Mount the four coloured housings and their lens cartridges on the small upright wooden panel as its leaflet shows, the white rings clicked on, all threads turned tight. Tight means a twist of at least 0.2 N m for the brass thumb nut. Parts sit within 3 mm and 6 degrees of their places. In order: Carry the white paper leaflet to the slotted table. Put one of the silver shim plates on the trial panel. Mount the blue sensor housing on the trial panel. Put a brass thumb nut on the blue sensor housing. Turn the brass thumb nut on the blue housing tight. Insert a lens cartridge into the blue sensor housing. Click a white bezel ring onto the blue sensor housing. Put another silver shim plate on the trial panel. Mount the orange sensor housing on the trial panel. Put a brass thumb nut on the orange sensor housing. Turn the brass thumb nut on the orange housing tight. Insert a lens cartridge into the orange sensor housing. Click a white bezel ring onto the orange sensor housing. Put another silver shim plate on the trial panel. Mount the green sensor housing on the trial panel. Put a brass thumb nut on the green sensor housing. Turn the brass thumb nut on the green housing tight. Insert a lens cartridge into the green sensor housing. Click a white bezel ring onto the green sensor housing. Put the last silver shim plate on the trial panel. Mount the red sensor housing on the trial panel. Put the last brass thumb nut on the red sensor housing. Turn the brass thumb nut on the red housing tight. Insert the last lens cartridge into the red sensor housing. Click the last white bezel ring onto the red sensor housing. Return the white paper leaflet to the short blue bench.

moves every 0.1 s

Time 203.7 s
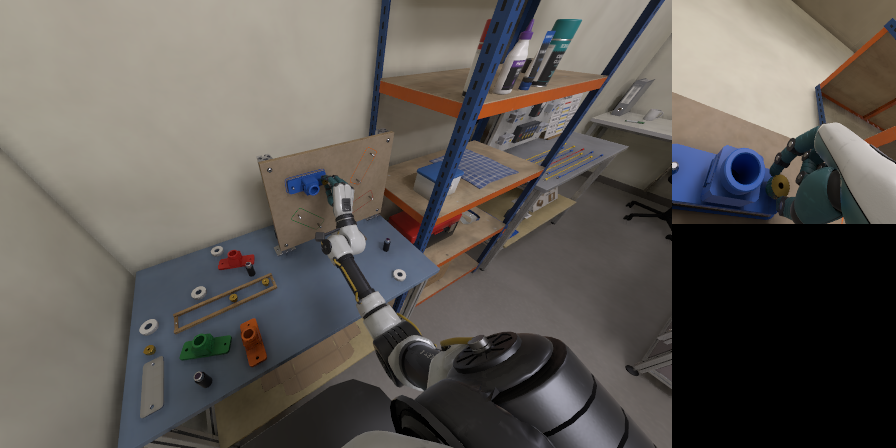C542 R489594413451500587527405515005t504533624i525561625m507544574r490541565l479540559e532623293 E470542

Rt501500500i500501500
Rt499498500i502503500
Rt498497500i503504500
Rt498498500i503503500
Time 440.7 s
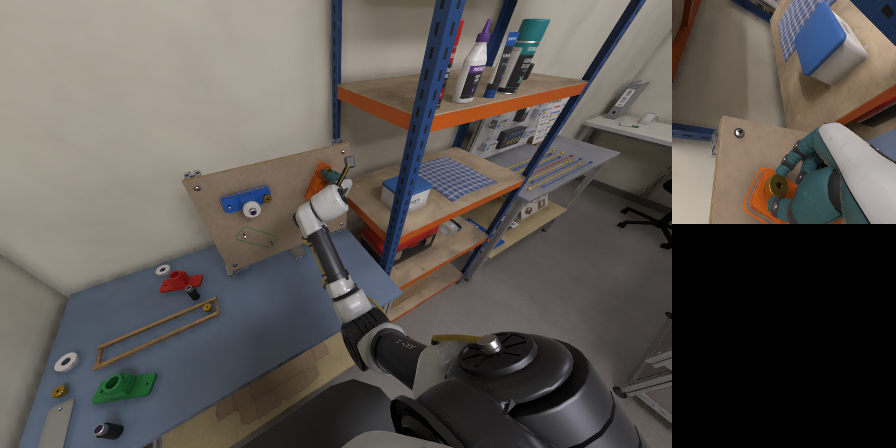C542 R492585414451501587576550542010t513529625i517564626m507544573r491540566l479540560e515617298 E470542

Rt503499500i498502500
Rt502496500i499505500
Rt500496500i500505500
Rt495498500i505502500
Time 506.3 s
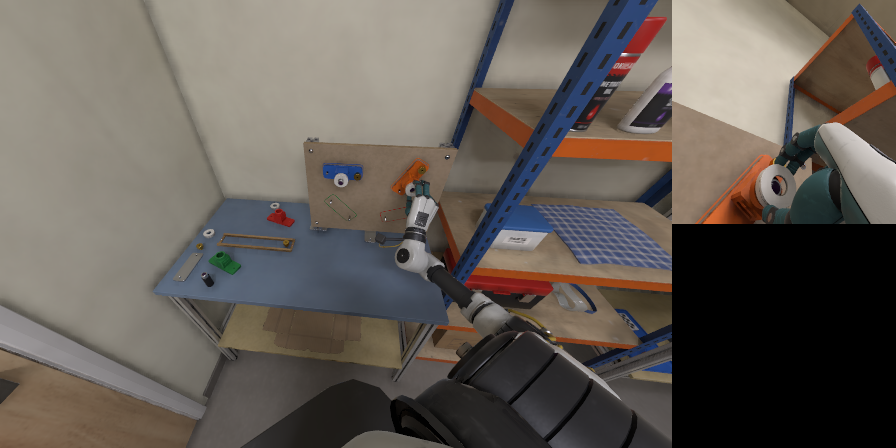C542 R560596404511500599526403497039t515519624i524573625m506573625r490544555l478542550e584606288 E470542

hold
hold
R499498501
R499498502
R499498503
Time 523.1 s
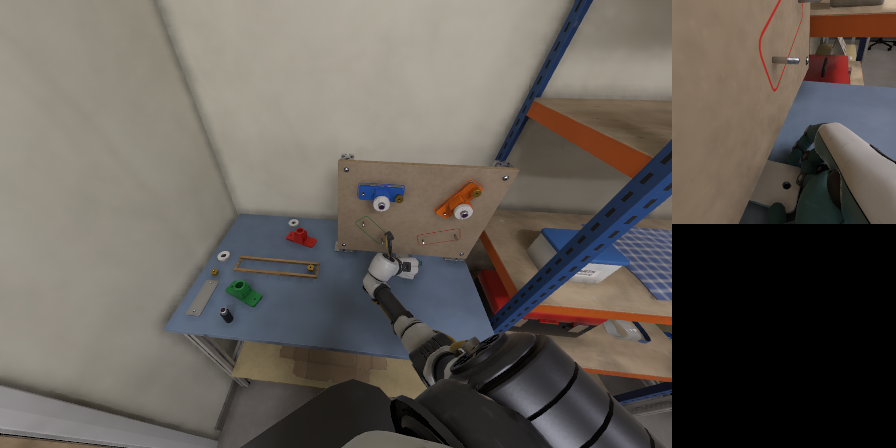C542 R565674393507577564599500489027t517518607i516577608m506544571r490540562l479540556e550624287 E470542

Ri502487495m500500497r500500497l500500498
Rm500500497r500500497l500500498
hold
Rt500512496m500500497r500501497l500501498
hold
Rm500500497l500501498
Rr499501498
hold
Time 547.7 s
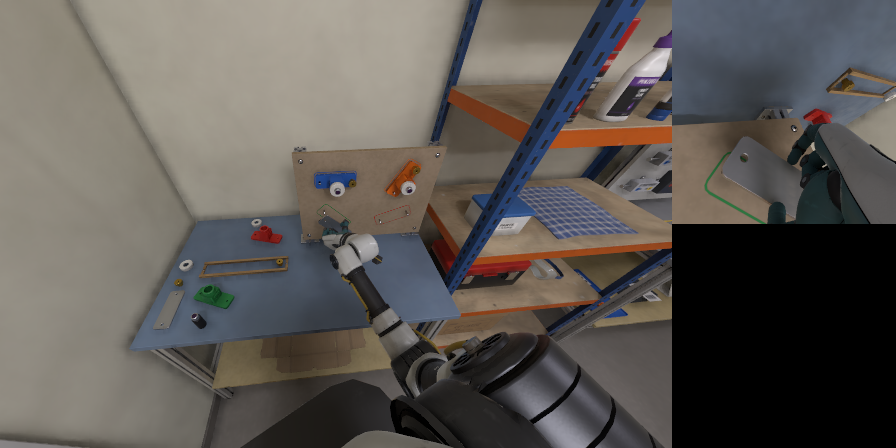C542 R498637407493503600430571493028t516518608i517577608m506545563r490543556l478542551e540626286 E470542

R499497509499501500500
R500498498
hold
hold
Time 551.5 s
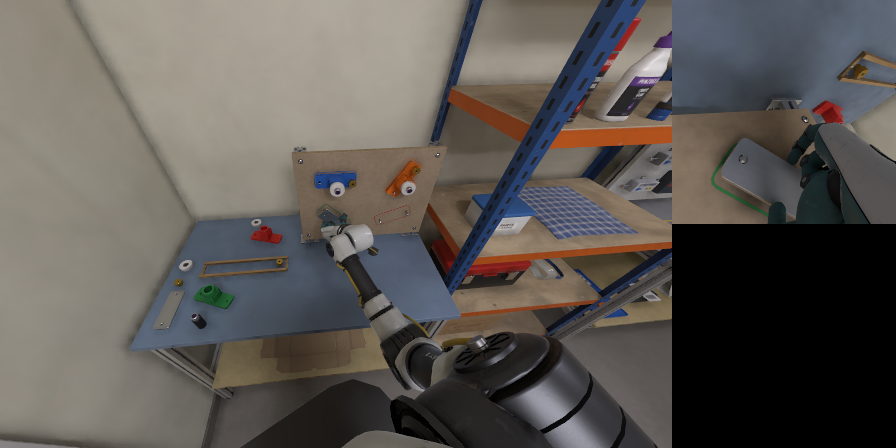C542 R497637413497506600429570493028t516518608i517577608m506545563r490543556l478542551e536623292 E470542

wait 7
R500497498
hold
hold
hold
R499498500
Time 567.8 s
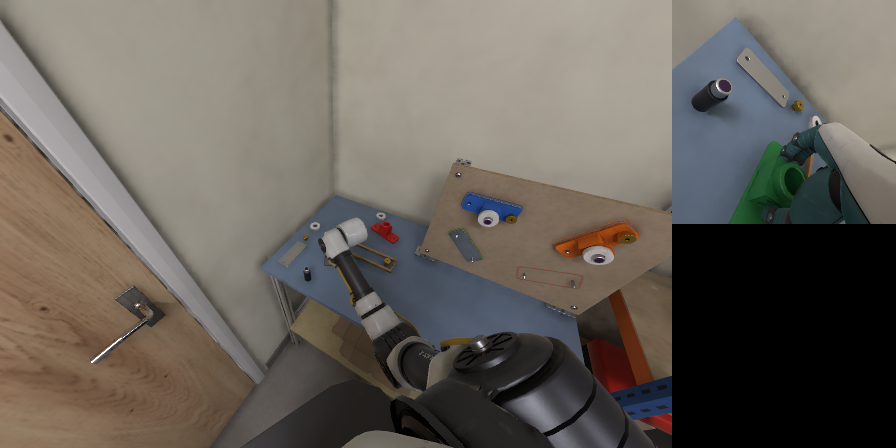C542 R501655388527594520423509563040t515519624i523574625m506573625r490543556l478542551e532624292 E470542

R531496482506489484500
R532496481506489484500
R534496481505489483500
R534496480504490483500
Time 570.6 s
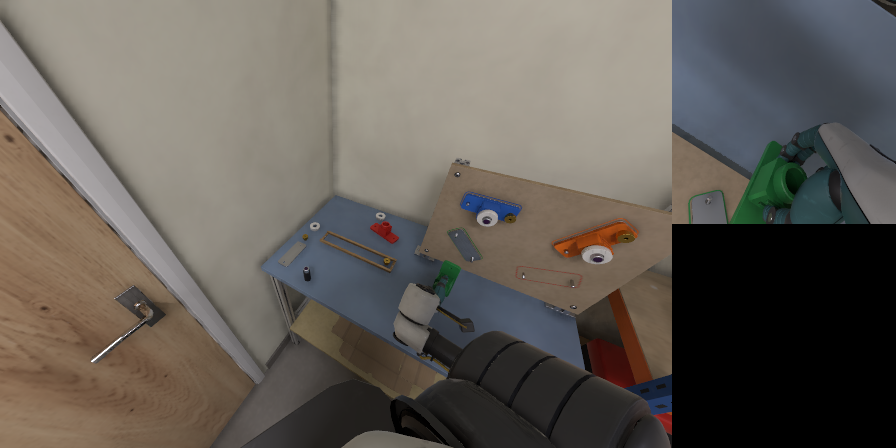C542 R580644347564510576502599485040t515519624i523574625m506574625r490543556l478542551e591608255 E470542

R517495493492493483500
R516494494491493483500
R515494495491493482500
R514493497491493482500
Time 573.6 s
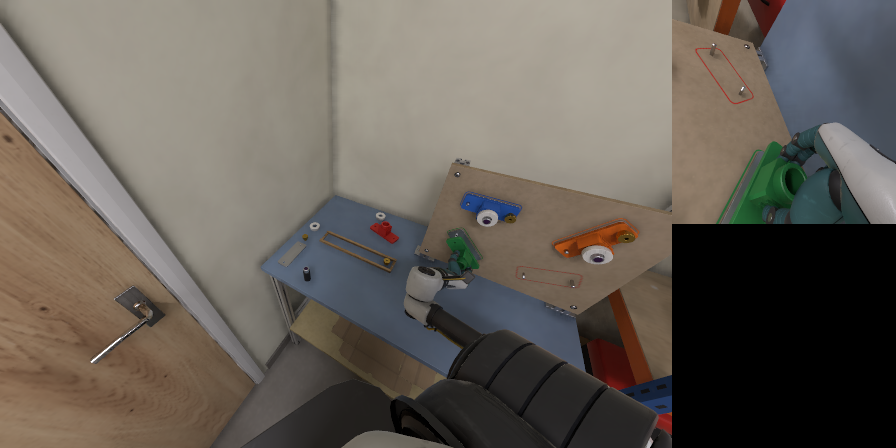C542 R598637365553499585560571463040t515519624i523574625m505573625r490543556l478542551e590608268 E470542

R499498500
hold
hold
hold
R499499501
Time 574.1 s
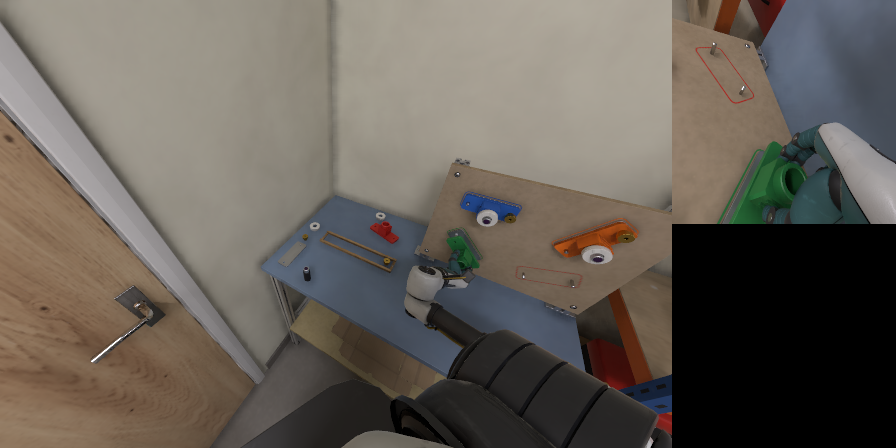C542 R598637366553499585560571464040t515519624i523574625m505573625r490543556l478542551e590607268 E470542

R499499502501500498500
R499499502
R499499501
R500499501500500499500
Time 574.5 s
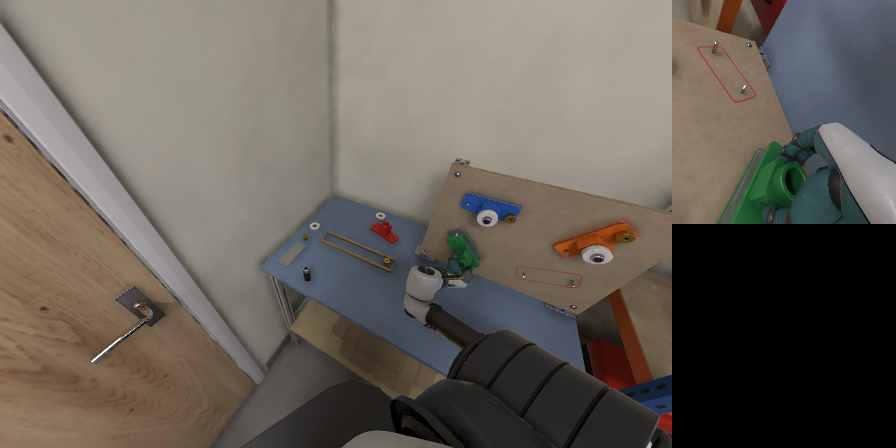C542 R599637366553497585561571464040t515519624i523574625m505573625r490543556l478542551e589608268 E470542

R500499502
R500498503
R500498503
R500498503
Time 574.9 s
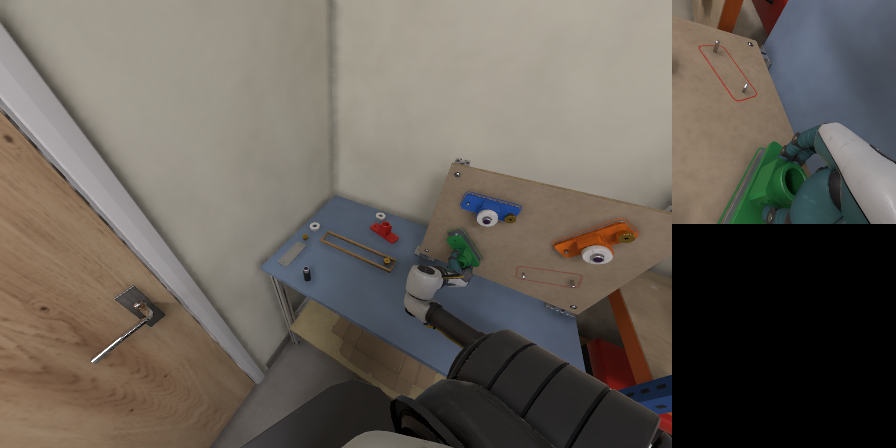C542 R599637367553497585561570464040t515519624i523574625m505573625r490543556l478542551e589609269 E470542

R500499502
R501498503
R501498503
R501498504
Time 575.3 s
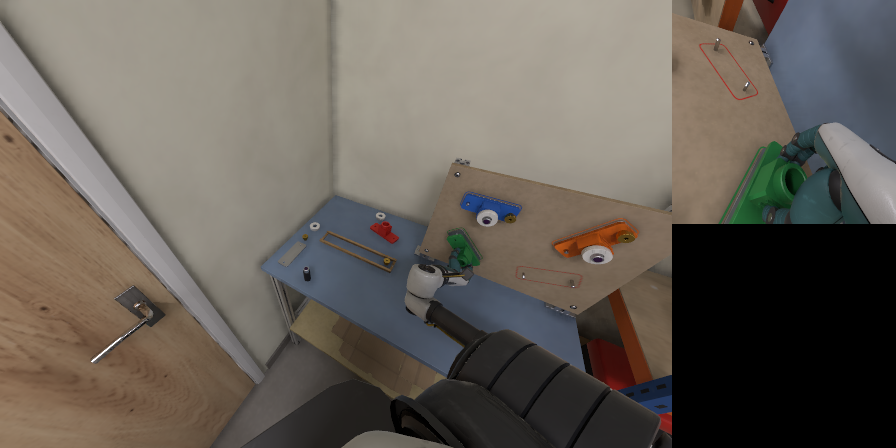C542 R600637368553497585561570464040t515519624i523574625m505573625r490543556l478542551e589608270 E470542

R501499504
R501498504
R501498504t502533490i499482495m500483494
R501498505
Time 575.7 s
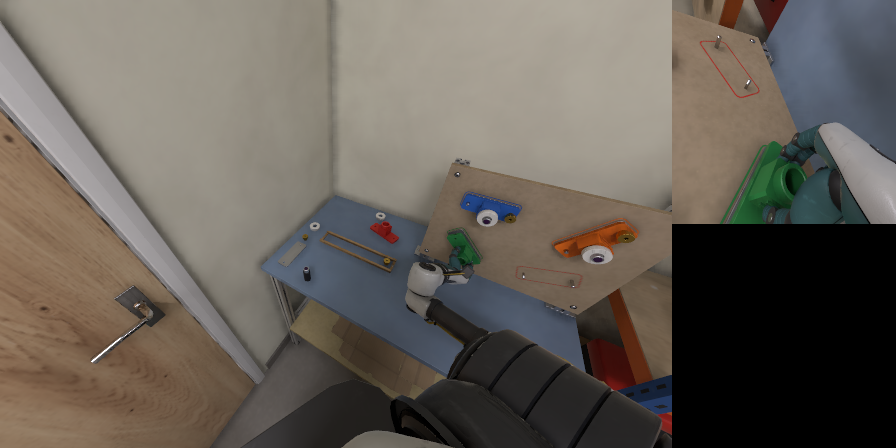C542 R601637370553497585561570464040t515519624i523574625m506573625r490543556l478542551e589608271 E470542

R502498505
R502498505
R502498505
R502498506
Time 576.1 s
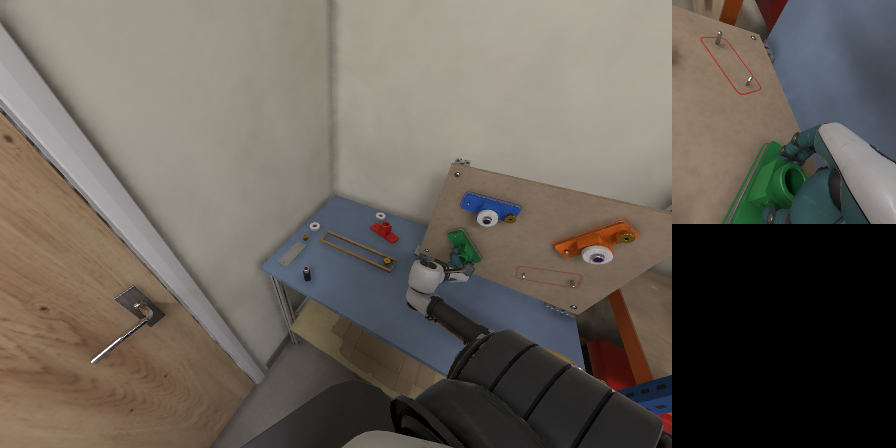C542 R602637372553497585561570464040t514519624i524573625m506573625r490543556l478542551e589608272 E470542

R503498507
R503499507
R499499501500500500500
Rt503535490i499485496m500484496
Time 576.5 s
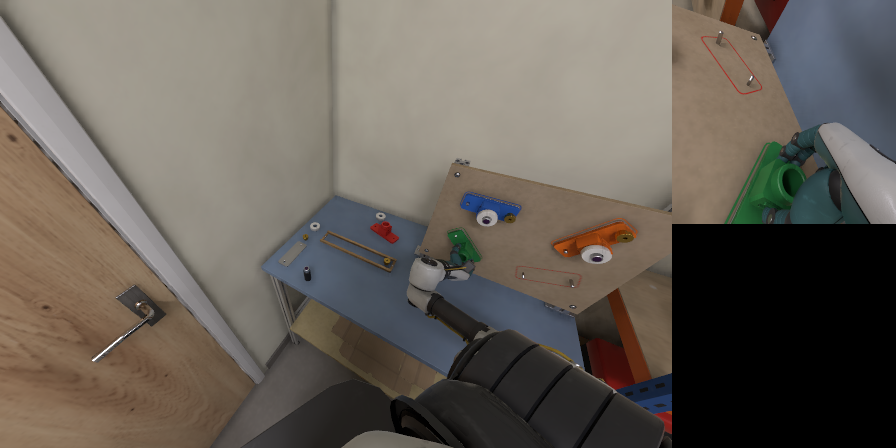C542 R603637373554499584561570463040t514518624i524572625m506573624r490543556l478542551e589608274 E470542

hold
R499499501501499499500
hold
hold
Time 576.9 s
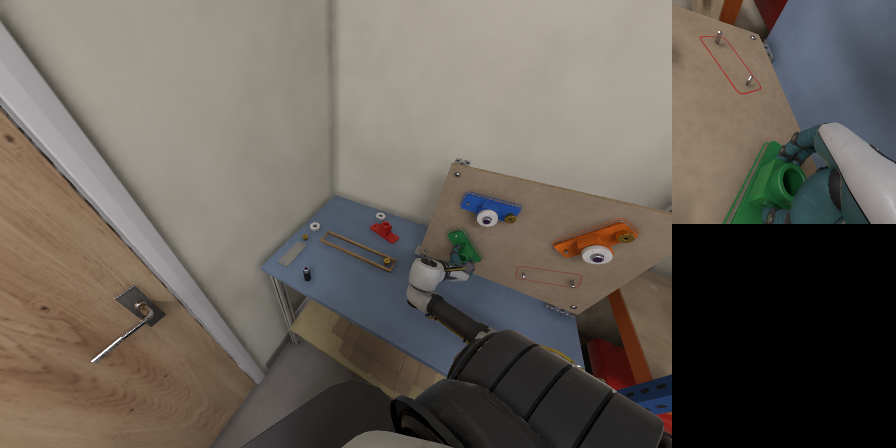C542 R602637372553499585561570463040t515518624i524572625m507573624r490543556l478542551e589608273 E470542

R499498500500500500500
hold
hold
hold
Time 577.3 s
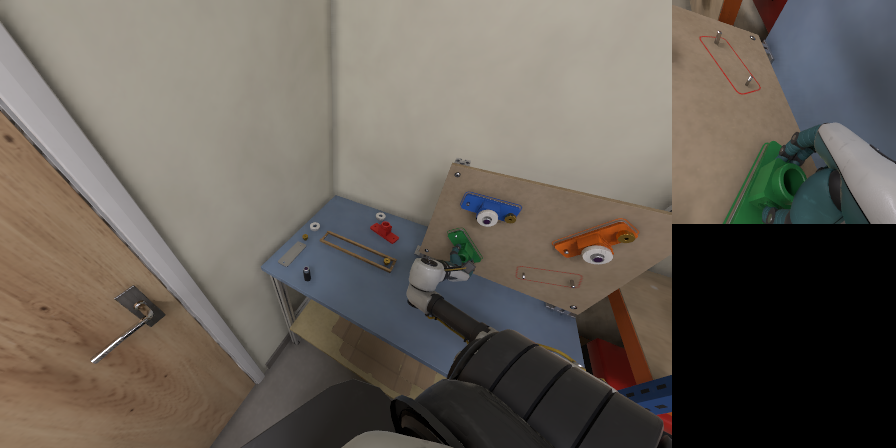C542 R602637372553499584560571463040t515518624i524573625m507573624r490543556l478542551e590607273 E470542

hold
R499498500500500500500
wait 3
Rt502521495i499490498m499490497
Rt500504500i500498500m500498500
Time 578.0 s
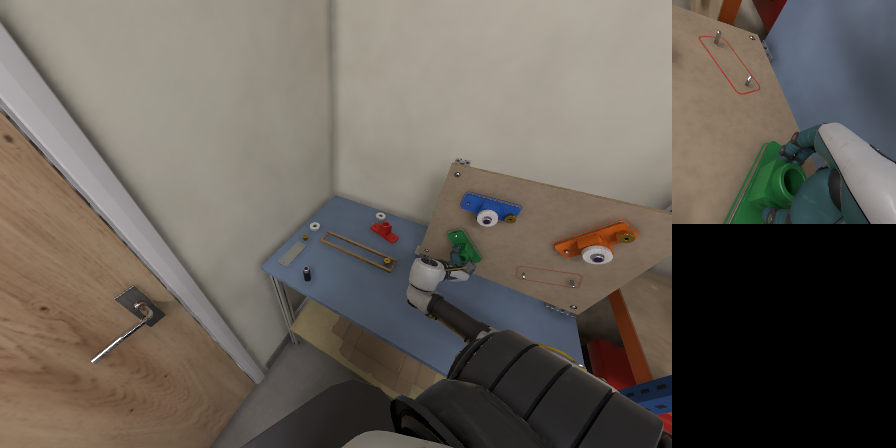C542 R602637372553499584560571463040t515518624i524573625m506573624r490543556l478542551e590607273 E470542

Rt500498500i500502500m500502500
Rt500496500i500503500m500504500
Rt500493500i500508500m500508500r500499501l500499501
Rt500489500i500513500m500513500r500499502
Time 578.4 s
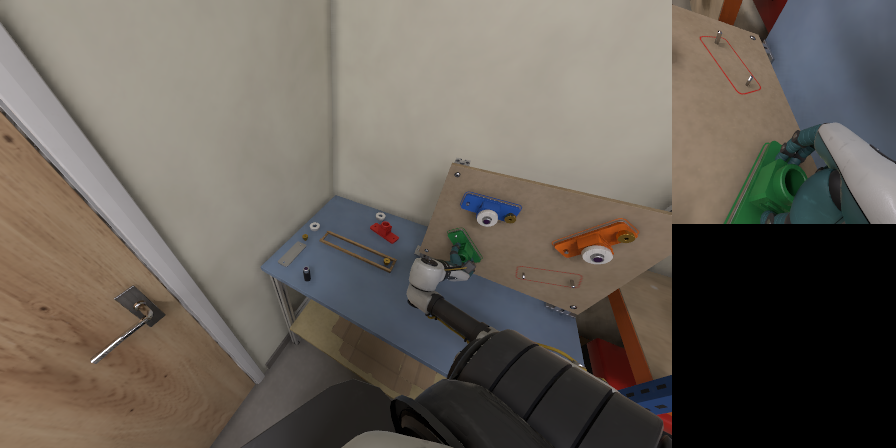C542 R602637372553499584560571463053t514511624i525580625m506580625r490542556l478541551e590607273 E470542

Rt501493500i499509500m500508500r500498506l500499504
Rt501498500i499503500r500499504
Rl501499506
Rr500498503l501500503
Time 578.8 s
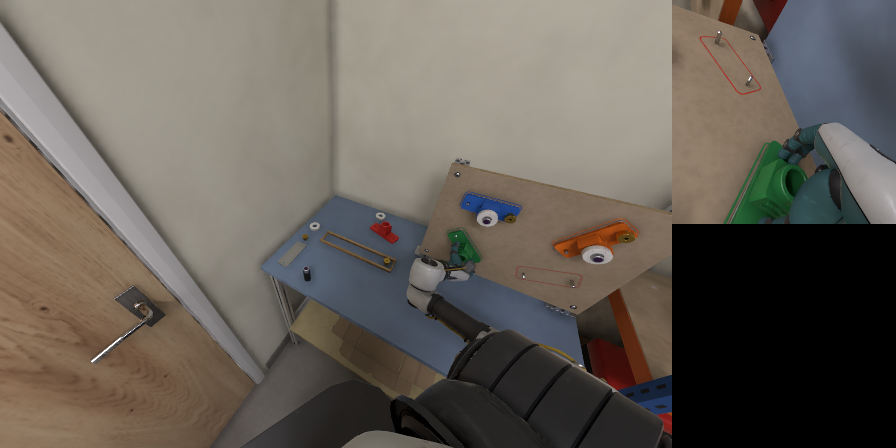C542 R602637372553499584560571463064t515507624i524586625m506586625r490541561l478540557e590607273 E470542

R498499499t500501500m500500501r500498503l500500503
R496499496501500499500r500499503l500500502
R493499492501499498500
R490499484r500501501
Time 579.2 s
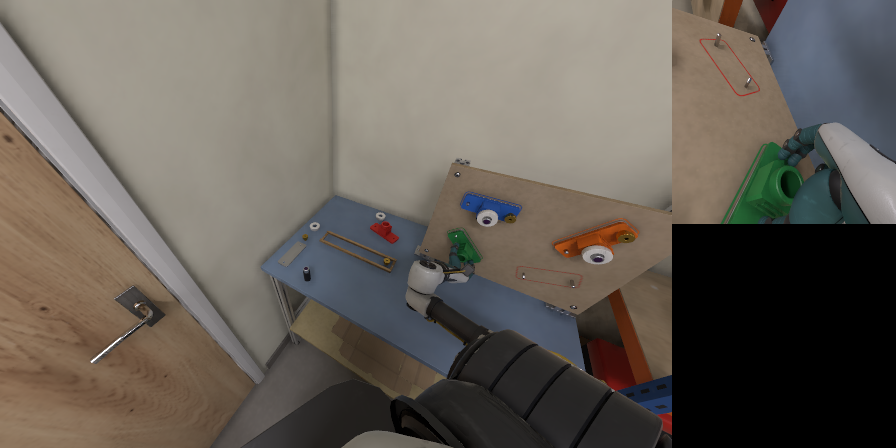C542 R601637370553498585561570464063t515508624i524585625m506586626r490539565l478540559e589608272 E470542

R486499478r500501501l501499501
R484499474r500501501
R485499477
R491499487r500500501
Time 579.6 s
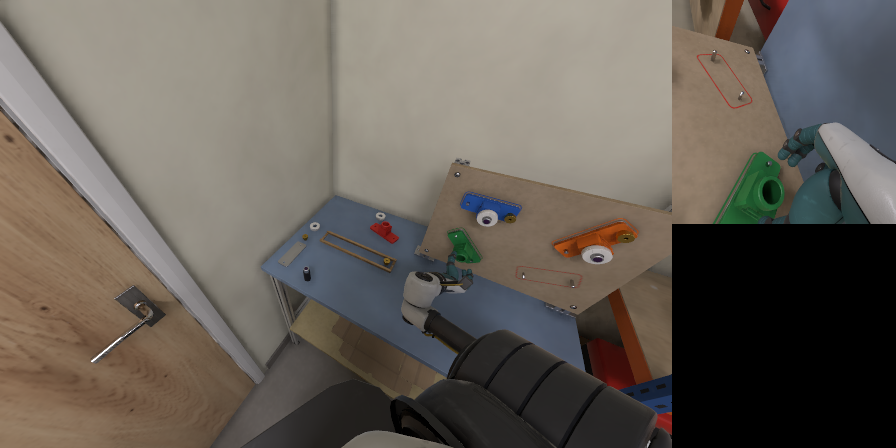C542 R596637361553498585561570464063t515508624i524585625m506586626r490540566l479539560e589609265 E470542

hold
hold
R499498501
hold
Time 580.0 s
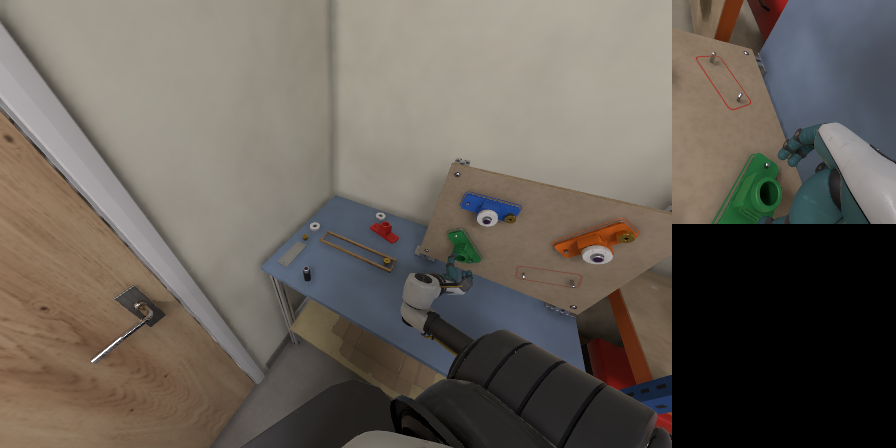C542 R595637361553498585561570464063t515508624i524585625m506586626r490540566l479539560e589610264 E470542

Ri500501500m500499500
Rt500497501i499505501m499490497
Rt500490501i496512501m498473485
Rt500484499i494513500m499465467
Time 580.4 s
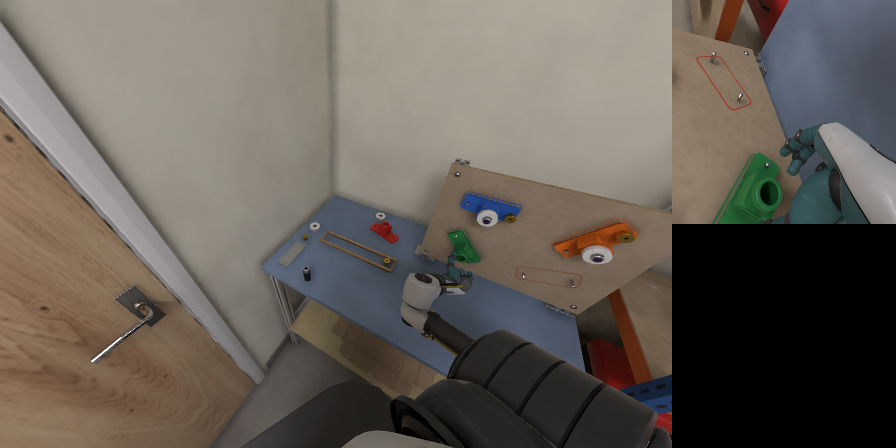C542 R595637361553498585561570464064t515501625i521595626m505565616r490540566l479539560e589610264 E470542

Rt500484498i494514498m501471457
Ri495508498m501486467
hold
Rm500499494
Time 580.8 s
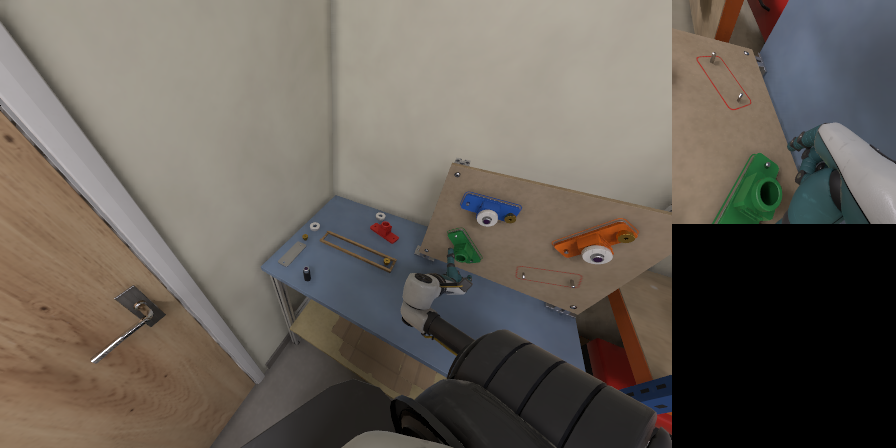C542 R595637361553498585561570464072t515488623i515605624m506544576r490540566l479539560e589610264 E470542

hold
hold
R500504487499501503500t500516502i500484502
R501509476498501507500i500483502
R500512475498502512500t500514500i500486500
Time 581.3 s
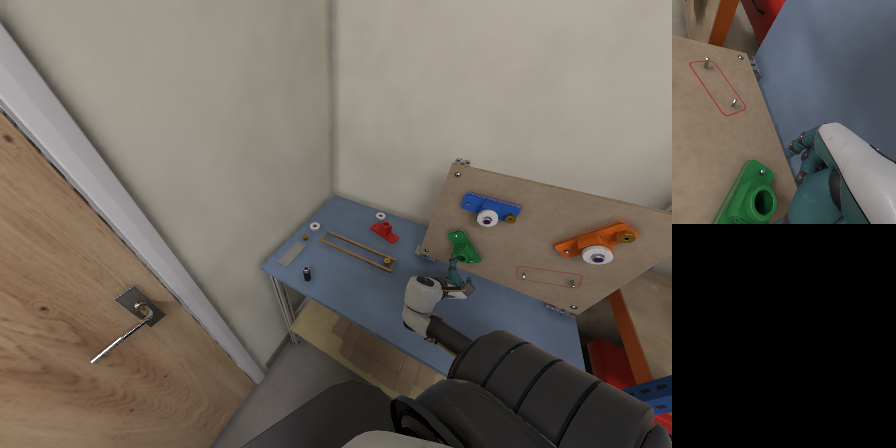C542 R596639356553501584558572462053t515500625i515592626m506544574r490540566l479539560e591608261 E470542

R496512484499504516500t500509499i500490499
R490511494501506519500t500511500i500489500
R484510501502506520500t500514500i500488500
R479508505503507520500i501491500m500500499r500500499l500500499
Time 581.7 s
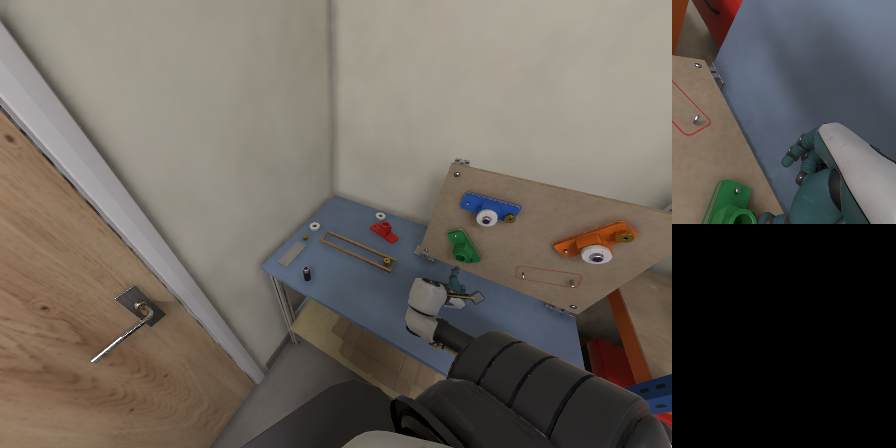C542 R593644352557513581537584460032t515514625i515578625m506544574r490540566l479539560e595603262 E470542

R476506507504507519500t500501500i500496500m501500500r499500500
R474505508504507519500t500502500r499500500
R473504510504507519500t500508498i500490498m500500499r500500499
R471503511504508519500t501522495i502478494m500500497r501500497l500501498
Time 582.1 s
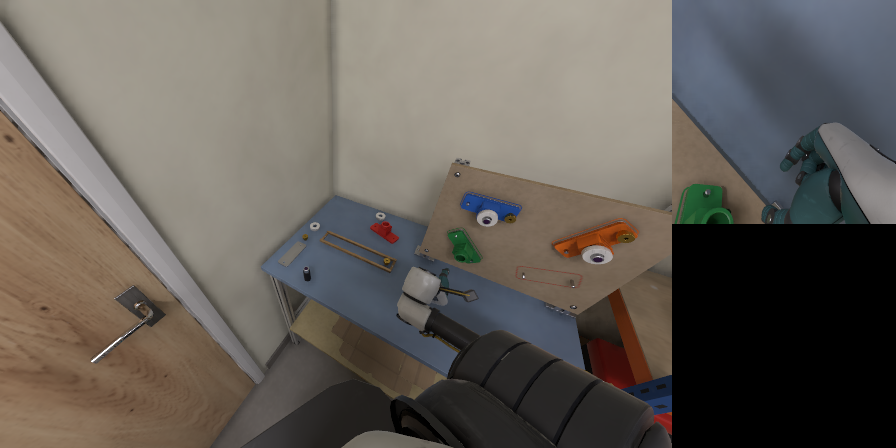C542 R584647355560524576511592463023t515520624i515572625m507544574r490540566l479539559e593606266 E470542

R470503512504508519500t500499500i500502500m499500500r500500501l500500501
R468503513503507519500m500500502
R467502514503507519500m500500502r500500502
R466501515502508519500t500496501
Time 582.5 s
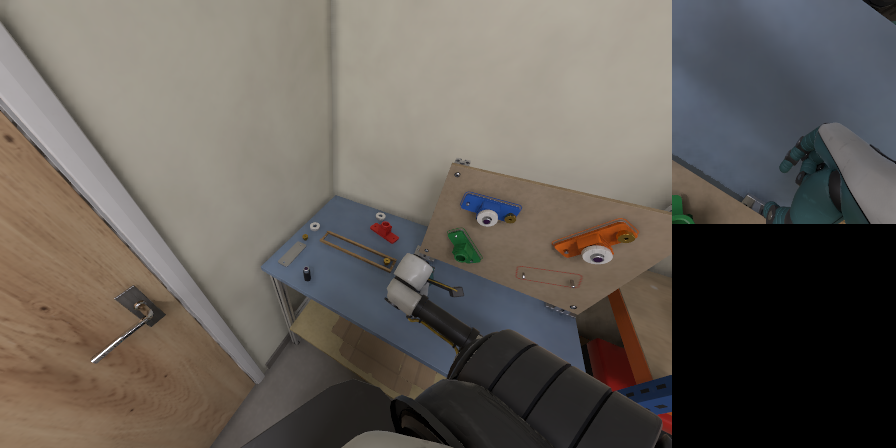C542 R573649360560536572483593468023t515520624i515573625m506543574r490540566l478539560e587610270 E470542

R466501515502508519500
R465501515502508518500
R464500515501508519500
R463499516500508519500
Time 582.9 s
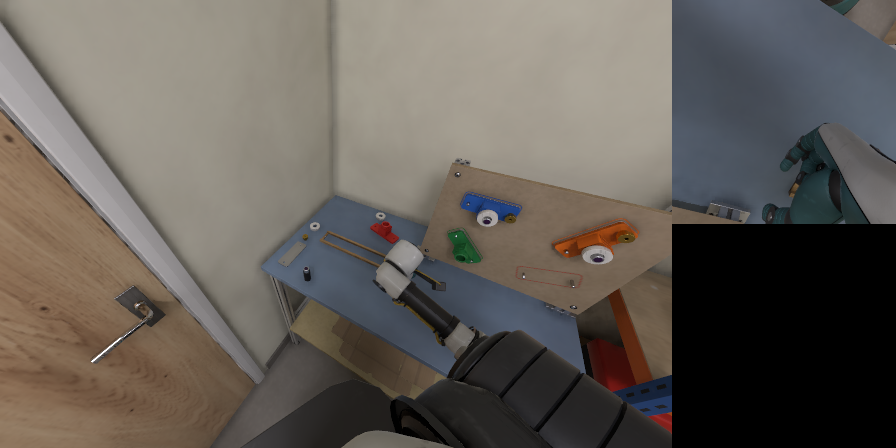C542 R559650365557549566457586473024t515519625i515574625m506543574r490540566l478539560e578615276 E470542

R462499517499508519500
R462499517499508519500
R461498517498508519500
R461498517497508518500
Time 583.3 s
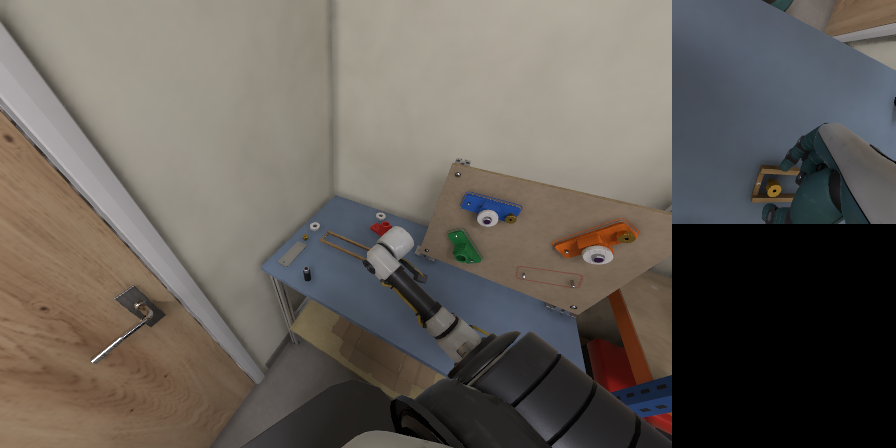C542 R545651372550564559434572478024t515519625i515574625m506543574r490540566l478539560e569618283 E470542

R460497517496508518500
R460497517495508518500
R461497517493508518500
R462496516492508518500
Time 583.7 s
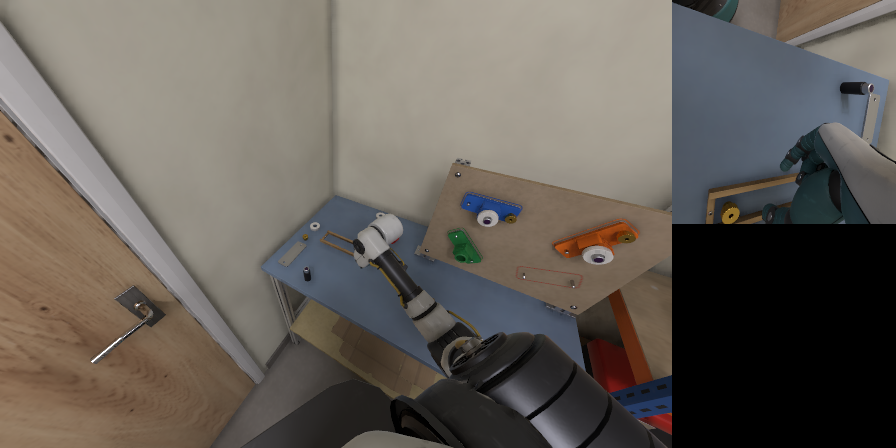C542 R529651378539578549417552482024t515520625i515574625m506543574r490540566l478539560e559619292 E470542

R463496515491508517500
R464495514491508516500
R465496513490508515500
R467495512489508515500
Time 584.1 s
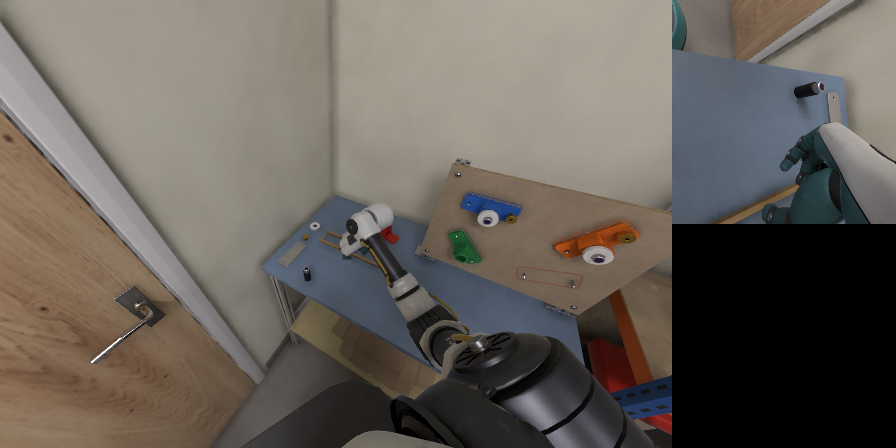C542 R515651383525591534406531487024t515520625i515574625m506543574r490540566l478539560e549617301 E470542

R469495511487508515500
R472495509487508514500
R476495506487508512500
R485496503492505508500
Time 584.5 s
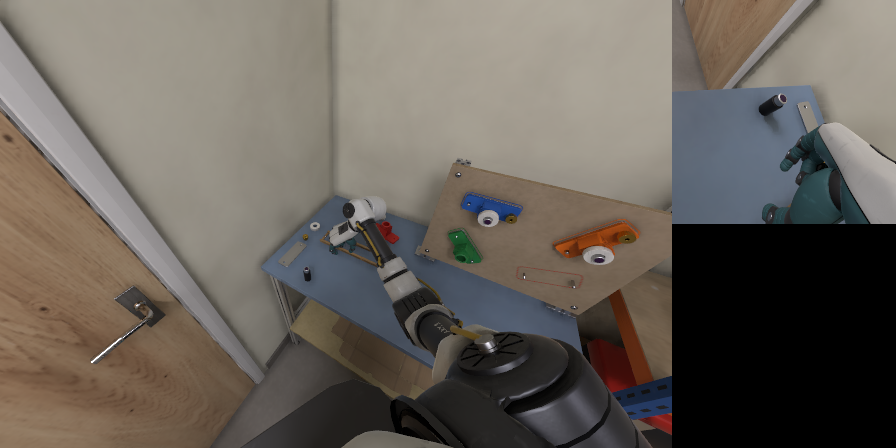C542 R503650387510598515401511494024t515520625i515574625m506543574r490540566l478539560e543612309 E470542

R493497500
hold
R500498498500500500500
R500498499
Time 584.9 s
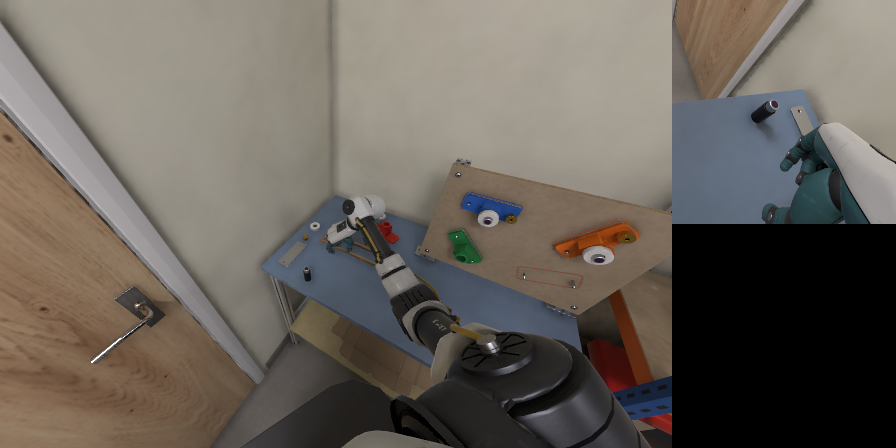C542 R501650387507599512400508495024t515520625i515574625m506543574r490540566l478539560e542612310 E470542

hold
hold
hold
hold
R501497497
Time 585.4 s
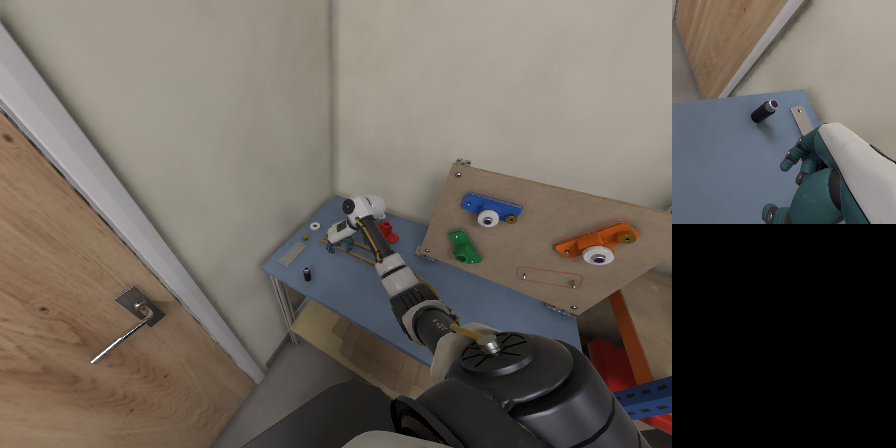C542 R501650387507599512400508495024t515520625i515574625m506543574r490540566l478539560e542611310 E470542

hold
hold
hold
hold
B504501500
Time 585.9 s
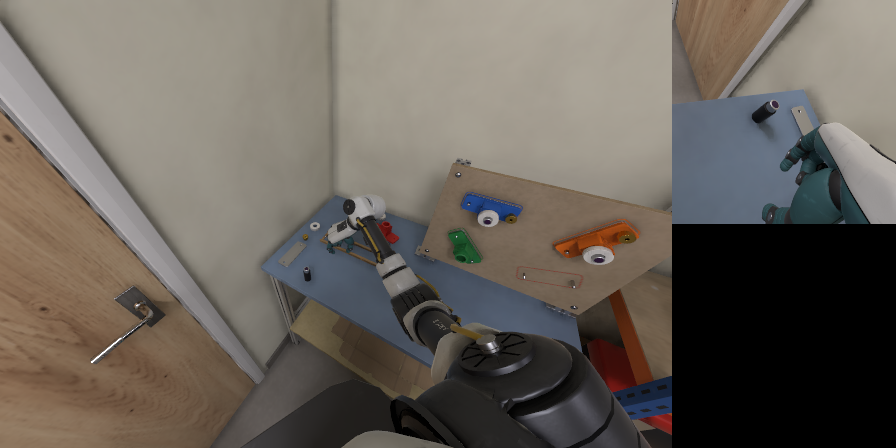C542 R502649387507599512400508495024t515520625i515574625m506543574r490540566l478539560e542612310 E470542

B511502500
B519504499
B526506499
B533507499
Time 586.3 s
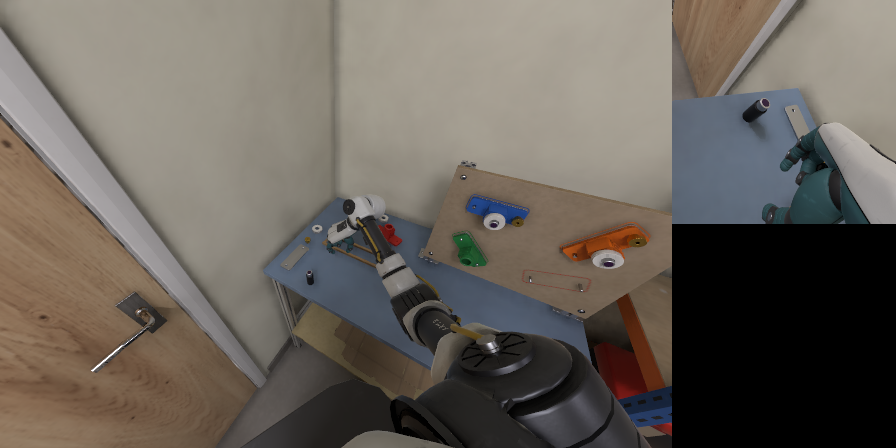C542 R501649387507599512400508495024t515520625i515574625m506543574r490540566l478539560e541612311 E470542

B539508499
B543509498
B546510498
B546510498
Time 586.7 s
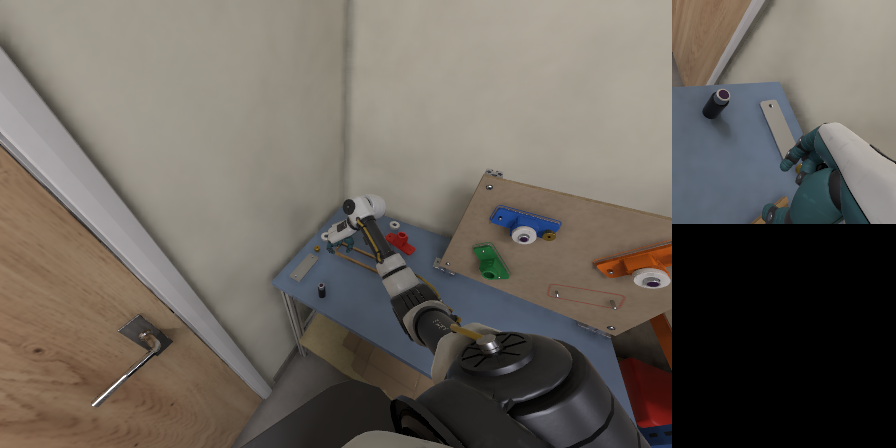C542 R502649387507599512400508495024t515520625i515574625m506543574r490540566l478539560e540612312 E470542

B546510498
B543509498
R500498498 B539508499
B534507499
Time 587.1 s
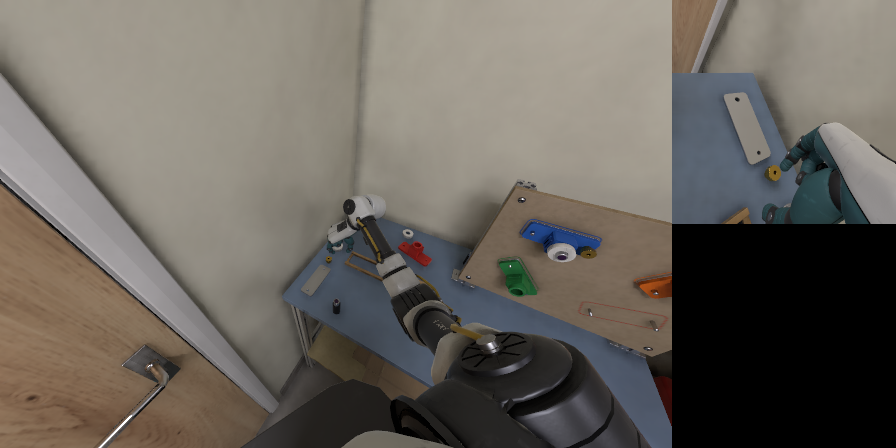C542 R502649386507599512400508495024t515520625i515574625m506543574r490540566l478539560e543612309 E470542

B527505499
B520504499
B511502499
hold
